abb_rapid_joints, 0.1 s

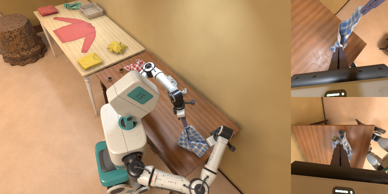R joints 93 37 -68 81 -85 101 126, 543 -180 1025, 10 23 -97, -98 -16 -14, 2. L joints 109 26 -88 105 -84 76 61, 457 -10 1022, 27 -30 -92, -38 -91 18, 2. Torso joints 304. Base. Camera -40 -563 2118, 22 60 -77, 95 -31 3
T_ROB_R: MoveAbsJ [93.3,37.3,-67.7,80.8,-85.5,100.9,125.7], vmax, fine, tool0;
T_ROB_R: g_MoveTo 1.7;
T_ROB_L: MoveAbsJ [109.0,25.7,-87.7,105.2,-83.5,75.9,61.1], vmax, fine, tool0;
T_ROB_L: g_MoveTo 2.4;
Set_torso [304.4];
Set_base [0.0,0.0,0.0];

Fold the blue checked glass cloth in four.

T_ROB_R: MoveAbsJ [95.5,37.1,-67.5,79.1,-86.4,101.9,126.6], vmax, fine, tool0;
T_ROB_R: g_MoveTo 0.0;
T_ROB_L: MoveAbsJ [110.2,25.3,-86.5,99.5,-81.4,79.5,46.9], vmax, fine, tool0;
T_ROB_L: g_MoveTo 0.7;
Set_base [0.0,0.1,0.0];
